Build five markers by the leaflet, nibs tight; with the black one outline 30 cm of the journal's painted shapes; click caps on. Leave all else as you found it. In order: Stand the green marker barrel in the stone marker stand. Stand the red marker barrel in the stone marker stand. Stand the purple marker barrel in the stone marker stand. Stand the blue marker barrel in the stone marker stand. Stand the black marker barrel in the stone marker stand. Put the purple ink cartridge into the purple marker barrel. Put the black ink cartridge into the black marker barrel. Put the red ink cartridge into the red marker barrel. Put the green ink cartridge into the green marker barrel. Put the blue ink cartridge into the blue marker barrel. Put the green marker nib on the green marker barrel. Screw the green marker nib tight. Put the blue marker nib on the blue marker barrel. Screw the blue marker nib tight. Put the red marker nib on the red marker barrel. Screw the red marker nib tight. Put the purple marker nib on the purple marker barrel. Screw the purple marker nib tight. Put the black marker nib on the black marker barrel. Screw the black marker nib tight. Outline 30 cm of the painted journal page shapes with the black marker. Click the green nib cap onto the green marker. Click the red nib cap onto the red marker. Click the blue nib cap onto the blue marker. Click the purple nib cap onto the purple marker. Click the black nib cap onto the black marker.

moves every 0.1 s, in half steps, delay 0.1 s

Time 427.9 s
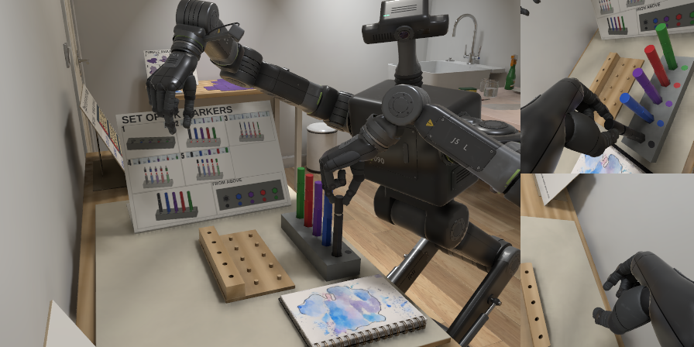C520 R459556469500600500454500411017t515525624i515569626m506544574r490540566l479539560e487539560 L537590456498600502596502471003t515467624i516441625m506455563r490458556l478458551e618576407

L501506503
L501506503
L501508503
L502510501
L502512501
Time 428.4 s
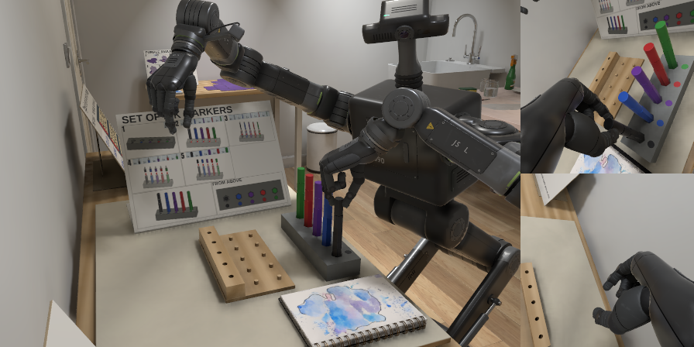C520 R459556469500600500454500411017t515525624i515569626m506544574r490540566l479539560e487539560 L537591456498600502596503472003t515467624i516441625m506455563r490458556l478458551e619577407

hold
hold
L503506504t504479492i504521491r500499500
L503502504t501493498i501507498
Lt500501500i500499500r500501500
Lt499501500i499499500r500501500
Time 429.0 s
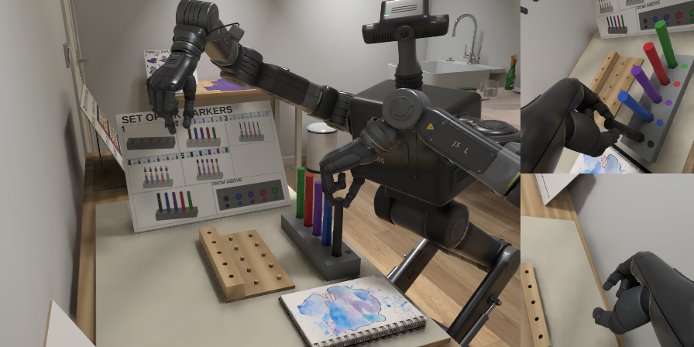C520 R459556469500600500454500411017t515525624i515569626m506544574r490540566l479539560e487540560 L537592456498600502596503472004t516467624i516440625m506455563r490457556l478458551e619577407

Lt499502500i499499500
Lt500502500i500498500
Lt500505500i499494500m500500502r500500501l500501501
Lt500507500i499492500r500502503
Lt500505500m500501507r500501506l501502505
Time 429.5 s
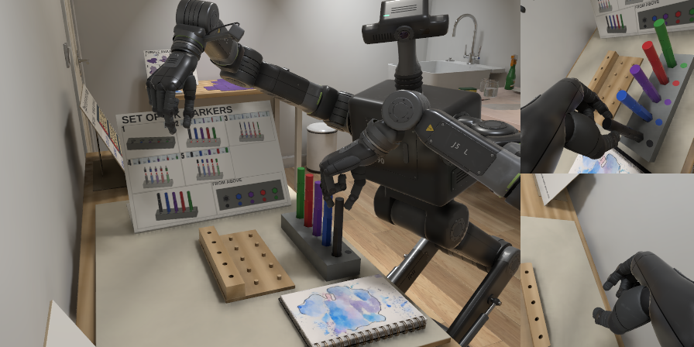C520 R459556469500600500454500411017t515525624i515569626m506544574r490540566l479539560e487539560 L537592456498600502596502471011t515472624i515435625m506455564r490458557l478459551e619577407

Li500497500m500501504l501501504
L499492502m500501507r500500503l501501506
L501482503m500500505r500500502
L504468502t500500501m500500505r500500502l500501504
L509454505r500500502l500500502e492470502
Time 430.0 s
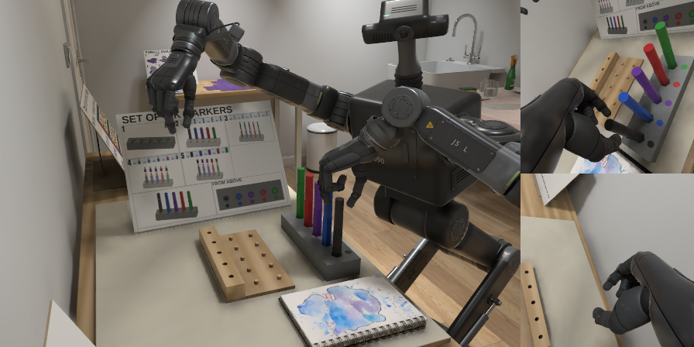C520 R459556469500600500454500411017t515525624i515569626m506544574r490540566l479539560e487539560 L537590456498600502596502471017t515476624i515430625m506457572r490460563l479460558e618577407

L517444507498500499500r500500502l500500501
L526436512r500500502
L530438512499500497500
L527444513499500497500
L520456509499500497500
